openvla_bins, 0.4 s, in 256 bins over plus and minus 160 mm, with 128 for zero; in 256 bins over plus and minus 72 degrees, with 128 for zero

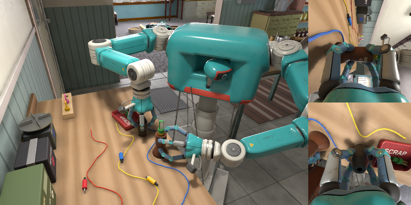R -44 83 760, -1 85 52, -3 -52 85, 31, tips 0 -22 122, 22 0 123, 0 22 123, -22 0 123. L 31 130 672, -95 -11 29, -26 -23 -94, 44, tips 0 29 122, 28 0 123, 0 -28 123, -32 0 122. Base. Camera 521, 1 -85 -53

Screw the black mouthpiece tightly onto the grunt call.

128 127 127 128 128 128 30 128 136 121 119 128 117 128 120 117 136 128 118 128 128 128 128 128 128 58 128 128 128 128 128 128 128 128 128 128 128 128 128 128 128
